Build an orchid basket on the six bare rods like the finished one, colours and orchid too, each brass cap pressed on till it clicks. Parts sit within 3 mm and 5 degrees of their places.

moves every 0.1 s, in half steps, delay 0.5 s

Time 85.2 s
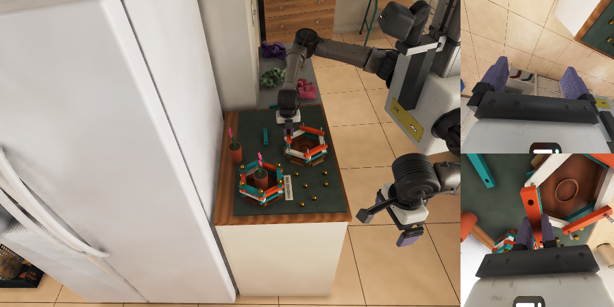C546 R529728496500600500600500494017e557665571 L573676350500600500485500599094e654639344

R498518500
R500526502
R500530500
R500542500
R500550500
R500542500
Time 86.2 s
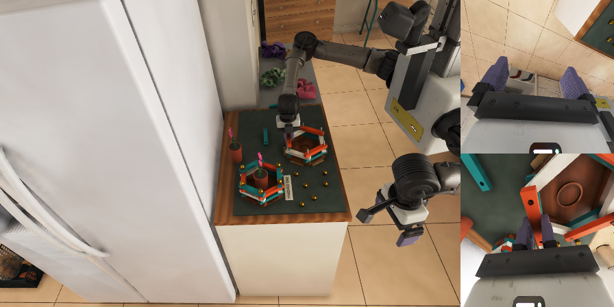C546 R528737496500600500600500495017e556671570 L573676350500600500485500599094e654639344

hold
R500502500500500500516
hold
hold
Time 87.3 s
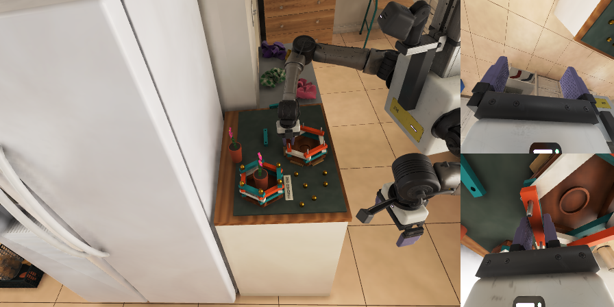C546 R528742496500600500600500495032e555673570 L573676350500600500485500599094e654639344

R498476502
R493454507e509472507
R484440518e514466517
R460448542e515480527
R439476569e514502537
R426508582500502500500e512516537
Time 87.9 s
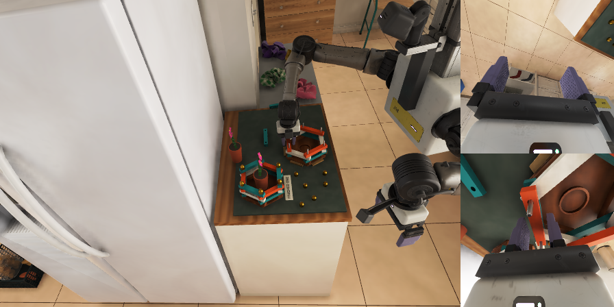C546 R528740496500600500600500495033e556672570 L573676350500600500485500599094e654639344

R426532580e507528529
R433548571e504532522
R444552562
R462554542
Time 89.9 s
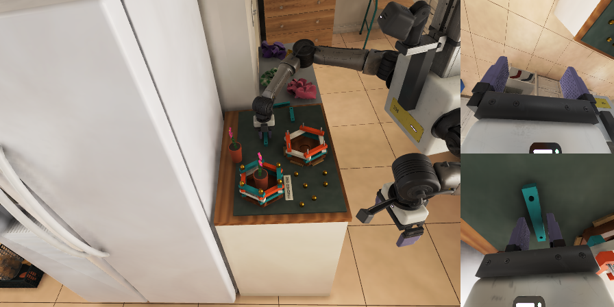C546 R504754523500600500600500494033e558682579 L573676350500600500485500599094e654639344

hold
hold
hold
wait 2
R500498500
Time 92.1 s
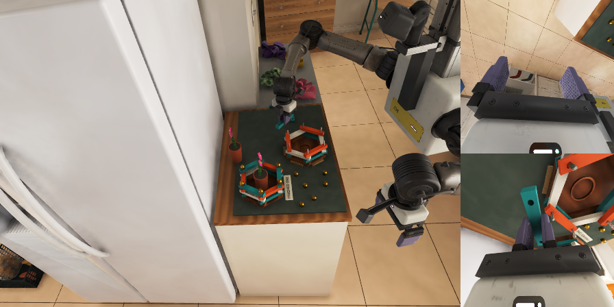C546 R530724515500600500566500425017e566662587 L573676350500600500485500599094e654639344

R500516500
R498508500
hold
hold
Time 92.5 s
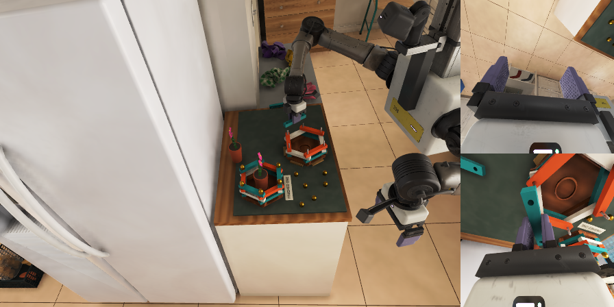C546 R538725512500600500545500411017e566661587 L573676350500600500485500599094e654639344

hold
R500508500
R500514500
R500520500
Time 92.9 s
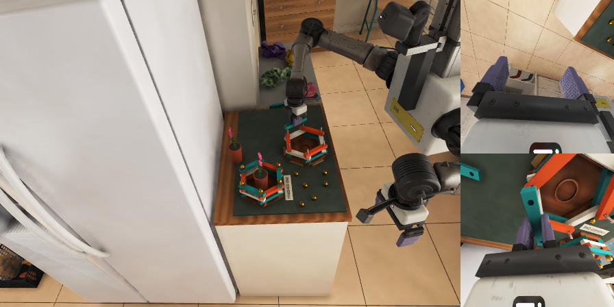C546 R538728512500600500545500411017e566662586 L573676350500600500485500599094e654639344

R500522500
R500530500
R500534500
R500528500
R500518498
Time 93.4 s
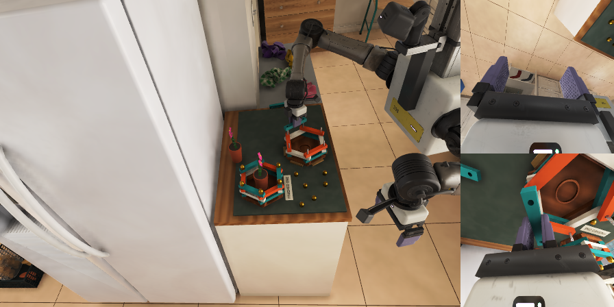C546 R538730512500600500545500411017e565663586 L573676350500600500485500599094e654639344

R500510500
hold
hold
R500502500500500500516
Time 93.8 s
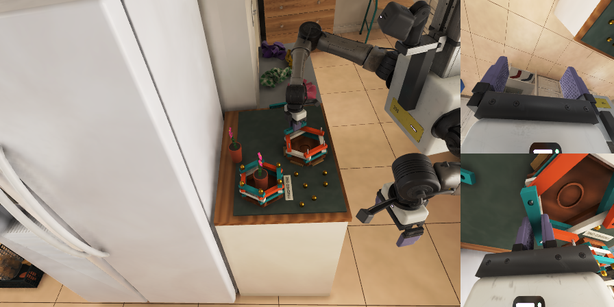C546 R538736512500600500545500411017e564666586 L573676350500600500485500599094e654639344

hold
hold
hold
hold
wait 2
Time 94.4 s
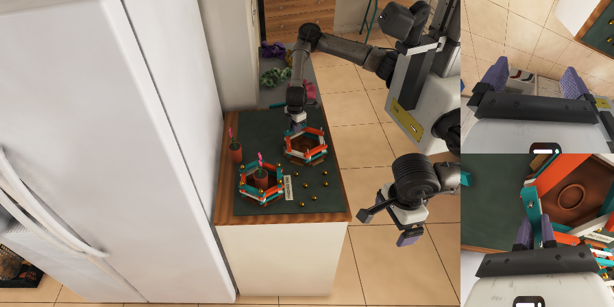C546 R538737512500600500545500411017e564667586 L573676350500600500485500599094e654639344

hold
R500492500
R500480500
R499468510500494500500
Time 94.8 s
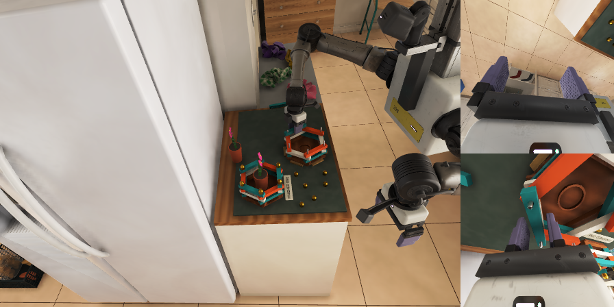C546 R538738512500600500545500411033e564667586 L573676350500600500485500599094e654639344

R501458528500482500500e523480528
R504464556500466500500e537486551
R506482582500448500500
R508504598500438498500
R507518604500434500500
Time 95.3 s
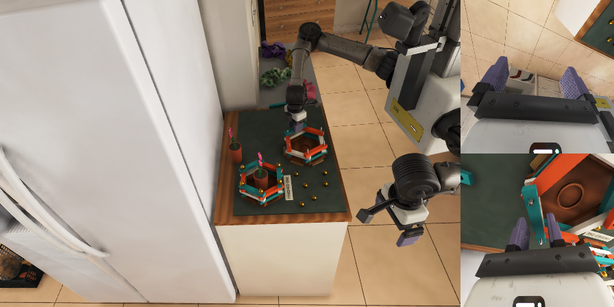C546 R538734512500600500546500411033e565665587 L573676350500600500485500599094e654639344

R507526606500434500500
R509532606502434500500e567532570
R508534598502438500500
R504538584500444500500
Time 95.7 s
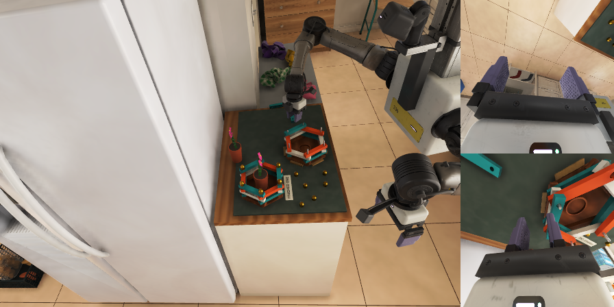C546 R539730528500600500573500431033e574666600 L573676350500600500485500599094e654639344

R505544566500456500500
R505548546500470500500
R503544526500484500500
R499534510
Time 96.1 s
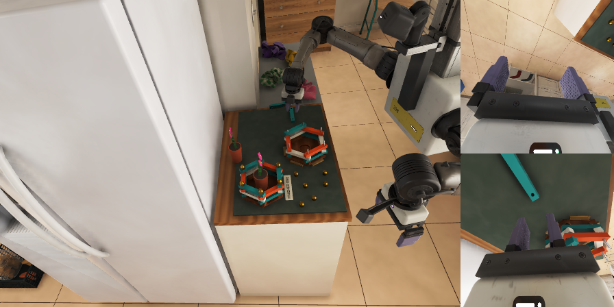C546 R541736549500600500596500471033e588673614 L573676350500600500485500599094e654639344

R498520502502498500500
hold
hold
hold
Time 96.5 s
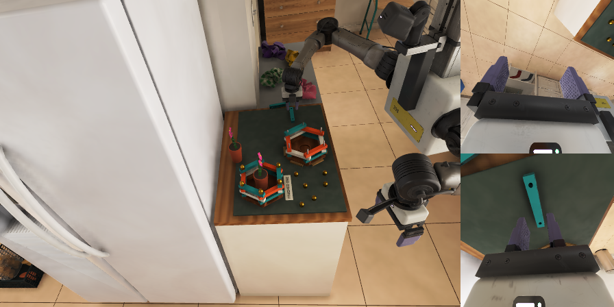C546 R542745559500600499600500494033e594679619 L573676350500600500485500599094e654639344

R500508500
R500518498
R500528498
R500532500498500502500
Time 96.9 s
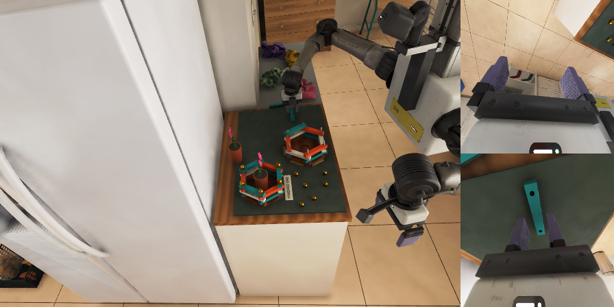C546 R541748560501600500600499495033e593680619 L573676350500600500485500599094e654639344

R500528500
R500522500500500500500
hold
hold
hold
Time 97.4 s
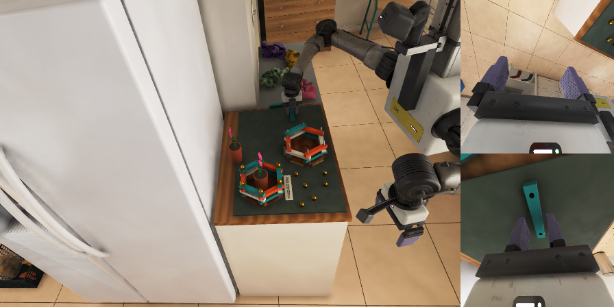C546 R541752560500600500600500495033e592681619 L573676350500600500485500599094e654639344

hold
hold
R500500500500500500478
Re500494500
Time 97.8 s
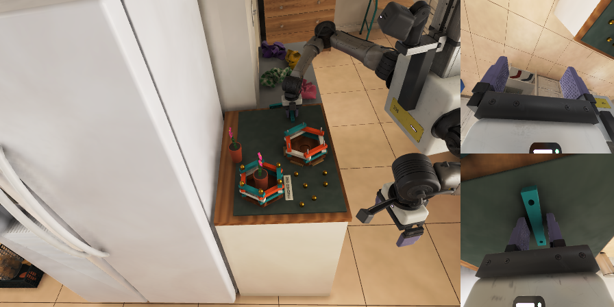C546 R541755560500600500600500495033e592682618 L573676350500600500485500599094e654639344

hold
R500500500
hold
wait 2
R500500500500500500493
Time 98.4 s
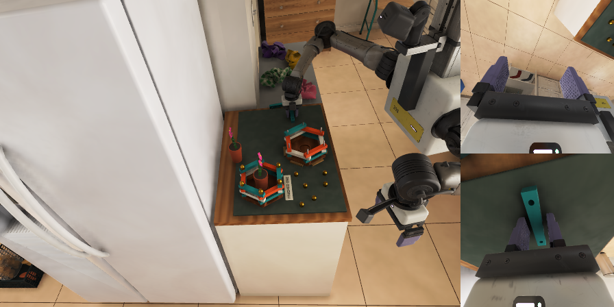C546 R541755560500600500600500495033e592682618 L573676350500600500485500599094e654639344

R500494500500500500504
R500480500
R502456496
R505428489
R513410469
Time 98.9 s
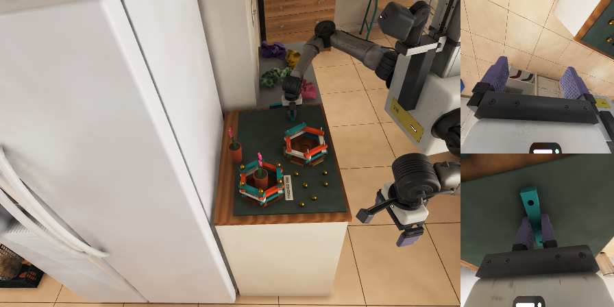C546 R541755560500600500600500495017e592681618 L573676350500600500485500599094e654639344

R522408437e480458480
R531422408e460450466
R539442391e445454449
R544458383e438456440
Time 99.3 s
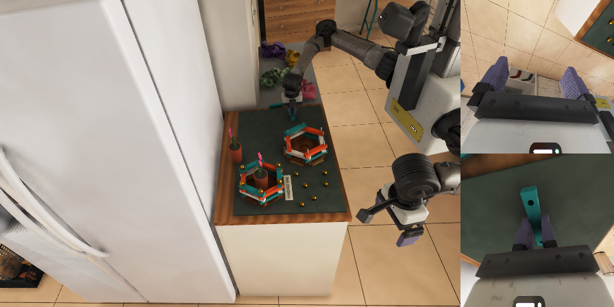C546 R542747559500600500600500495017e593680619 L573676350500600500485500599094e654639344

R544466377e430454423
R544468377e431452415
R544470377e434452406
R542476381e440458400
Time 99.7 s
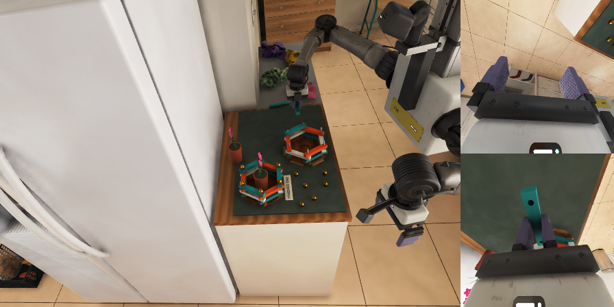C546 R548730542500600500600500495017e586671613 L573676350500600500485500599094e654639344

R539484388e445466397
R535498404e454478406
R527518425
R515530454
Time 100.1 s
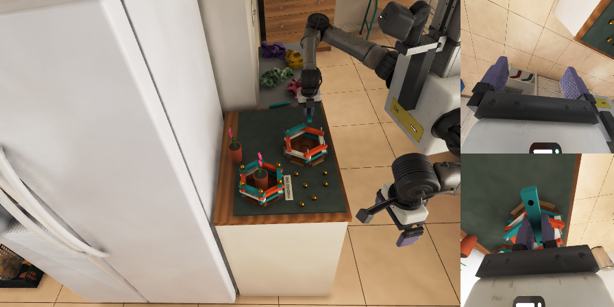C546 R557724517500600500600500495017e572661595 L573676350500600500485500599094e654639344

R506530479
R502522496
R500514500
R500506500
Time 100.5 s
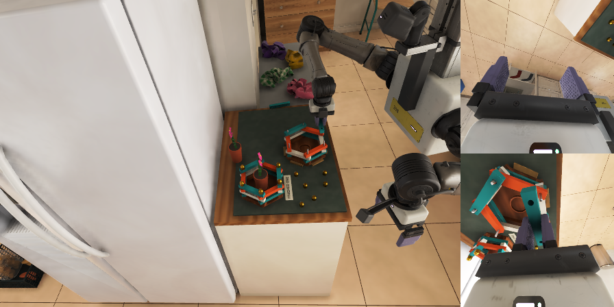C546 R564723497500600500600500495017e563656576 L573676350500600500485500599094e654639344

hold
hold
hold
R500506500
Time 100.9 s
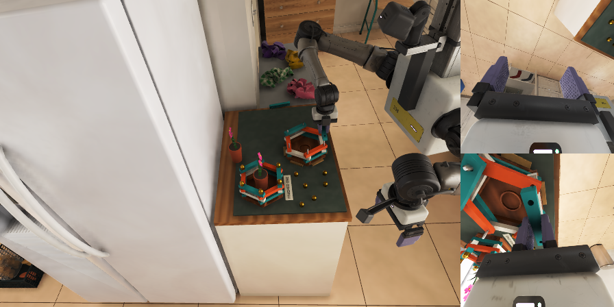C546 R565728494500600500600500495017e560658573 L573676350500600500485500599094e654639344

R500514502
R500520502
R498522500
R500528500
R500530500
R500526500
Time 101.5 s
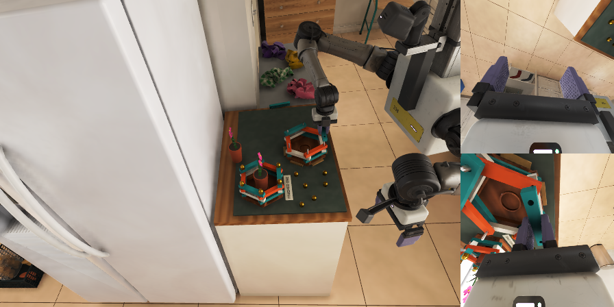C546 R565729494500600500600500495017e560659572 L573676350500600500485500599094e654639344

R500518498
hold
R500502500
hold
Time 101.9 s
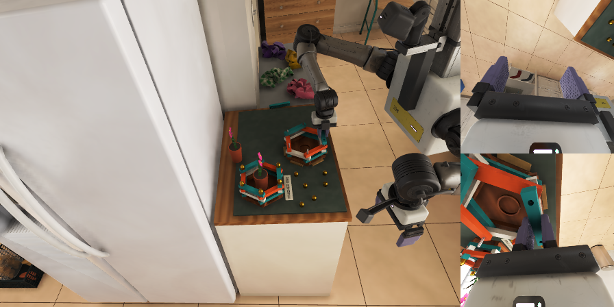C546 R565735495500600500600500495017e558662572 L573676350500600500485500599094e654639344

hold
R500500500500500500516
hold
hold
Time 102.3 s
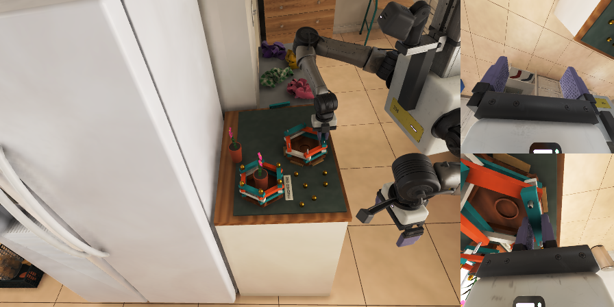C546 R565737494500600500600500495017e558664571 L573676350500600500485500599094e654639344

hold
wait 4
R500494500e502490500
R500482500e506482501
R495466511500494500500
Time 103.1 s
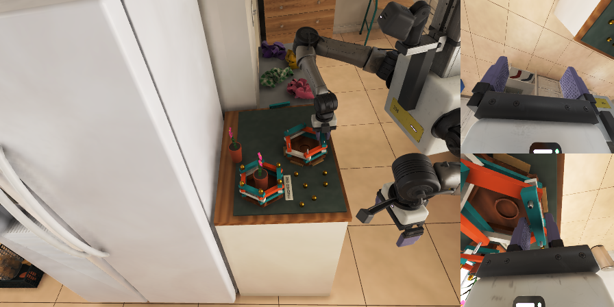C546 R565737494500600500600500495033e558664571 L573676350500600500485500599094e654639344

R489454529500484500500
R476458559500470500500
R464476586500454500500
R457496607500442500500e555524605
R453510615500436500500e561532602
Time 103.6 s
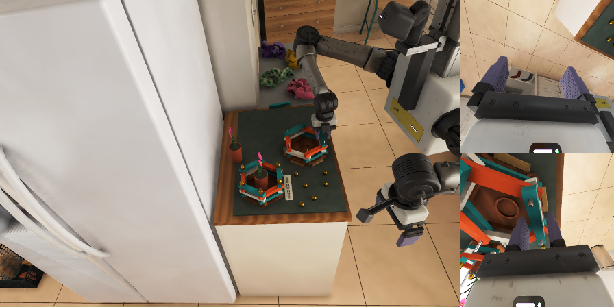C546 R565735494500600500600500495033e559661572 L573676350500600500485500599094e654640344

R452516617502432500500e564536598
R452520619502432500500e567538590
R452520619500432502500e568536576
R452520617500432502500
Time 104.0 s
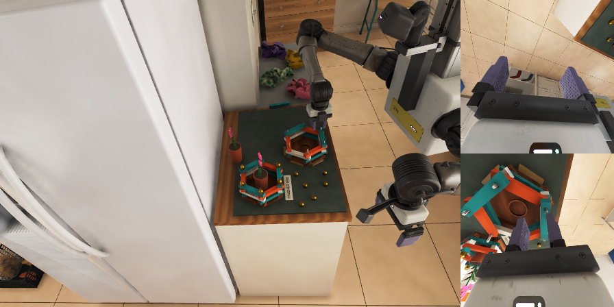C546 R560728505500600499599500515033e565661584 L573676350500600500485500599094e654639344

R450518618502432500500
R450520620502434500500
R450520618500434502500
R453520615500434502500
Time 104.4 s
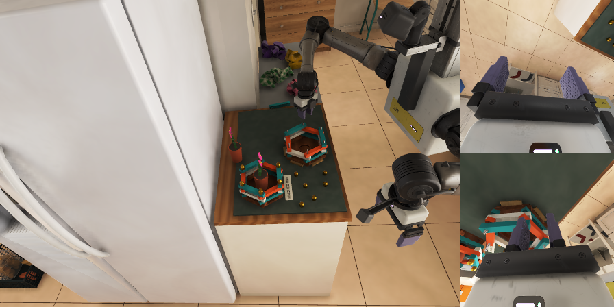C546 R551731529500600500581500558033e578668605 L573676350500600500485500599094e654639344

R456524605502440500500e530512519
R461530590502448500500
R467536570502460502500
R479544548500472502500
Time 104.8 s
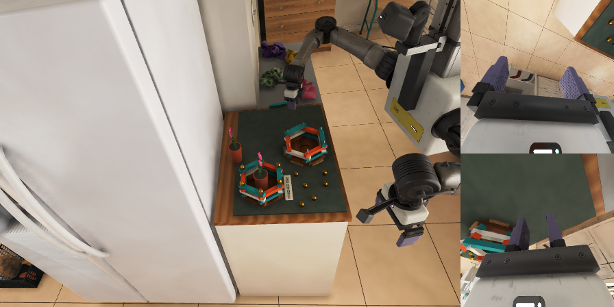C546 R539735557500600499540501591033e594678619 L573676350500600500485500599094e654639344

R486542525500482502500
R493534511
R496520500
hold
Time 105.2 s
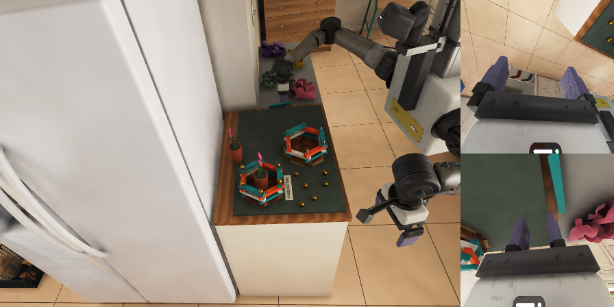C546 R532740576501600499505501600033e598680622 L573676350500600500485500599094e654640344

R500502500
hold
hold
R500508500
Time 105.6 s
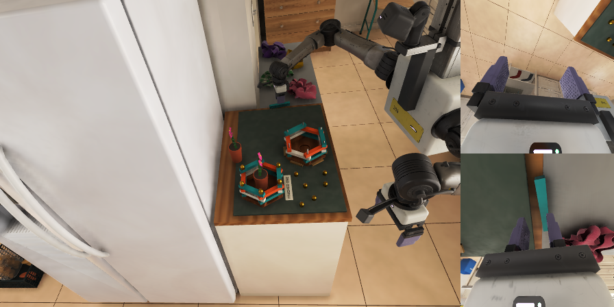C546 R529749583500600499490501600033e598683622 L573676350500600500485500599094e654640344

R500518500
R500524500
R500526500
R500522500
R500516500
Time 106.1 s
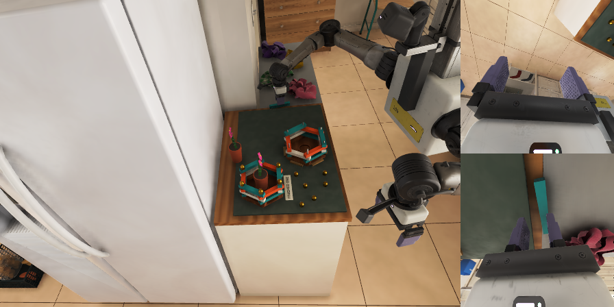C546 R529749583500600500491500600033e598683622 L573676350500600500485500599094e654640344

R500508500
R500504502
R499504506
R499504512500500500500
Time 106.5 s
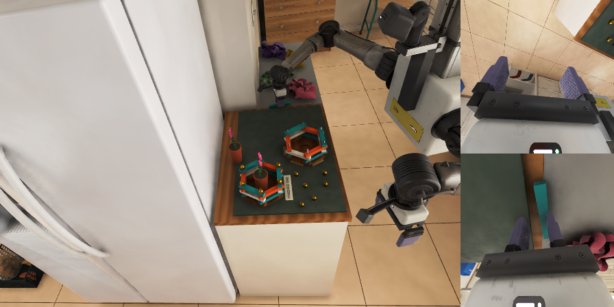C546 R529754583500600500491500600033e597684621 L573676350500600500485500599094e654640344

R499506514
R499508514
R499510514
R499512512
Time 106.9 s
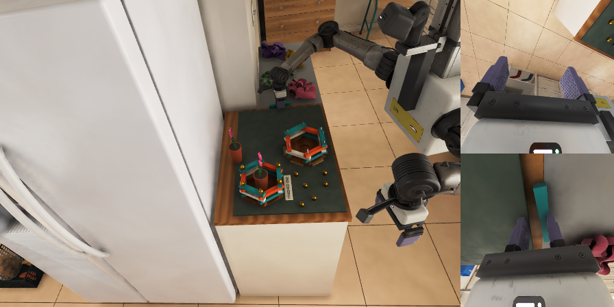C546 R529755583500600500491500600033e597684621 L573676350500600500485500599094e654640344

R499512510
R499508510
R499506510
R499502510
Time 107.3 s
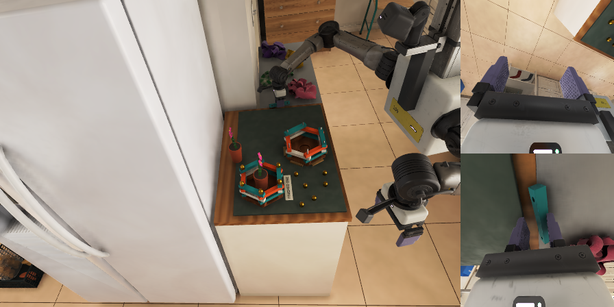C546 R528756586500600500491500600033e598685622 L573676350500600500485500599094e654640344

R499500510
R499498510
R501500506
hold
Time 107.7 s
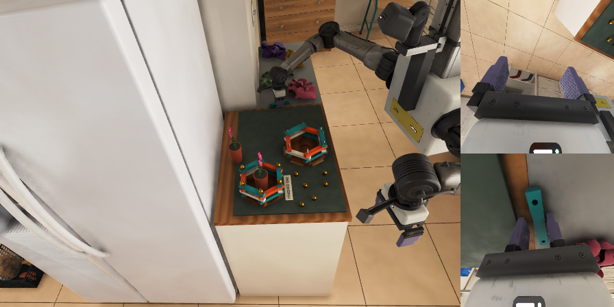C546 R528758588500600500491500600033e598685622 L573676350500600500485500599094e654640344

hold
hold
R500486500
R500466500
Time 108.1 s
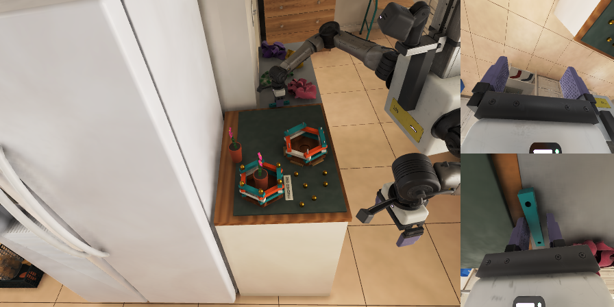C546 R528758590500600500491500600033e599685622 L573676350500600500485500599094e654640344

R500436500e508480503
R500422496
R499454492
R501504490
R501528492
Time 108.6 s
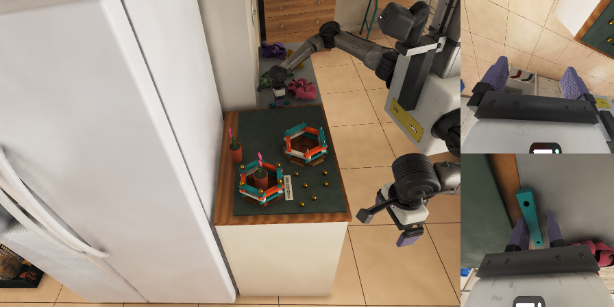C546 R528756590500600500491500600033e599685623 L573676350500600500485500599094e654640344

R502526498
R500516502
hold
hold
